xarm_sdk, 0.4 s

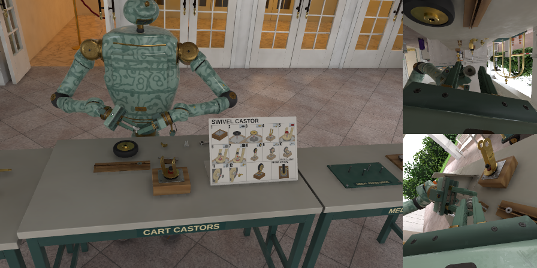R 372 -8 192, 36 89 -29, 66 -46 -59, 12. L 370 24 175, 24 -90 -36, 95 15 27, 38. Base. Camera 1626 210 902, -86 7 -50, 5 100 6
right.set_servo_cartesian([371.6, -7.6, 192.4, -116.1, -48.6, -1.8])
right.set_gripper_position(96)
left.set_servo_cartesian([370.4, 23.5, 174.9, 143.6, 63.2, 65.6])
left.set_gripper_position(291)
base.move(0.0, 0.0, 0.0)

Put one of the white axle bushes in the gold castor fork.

right.set_servo_cartesian([371.3, -7.6, 192.5, -116.1, -48.7, -1.8])
right.set_gripper_position(0)
left.set_servo_cartesian([370.8, 22.6, 173.5, 143.5, 62.8, 65.6])
left.set_gripper_position(0)
base.move(-0.1, -0.1, 0.0)
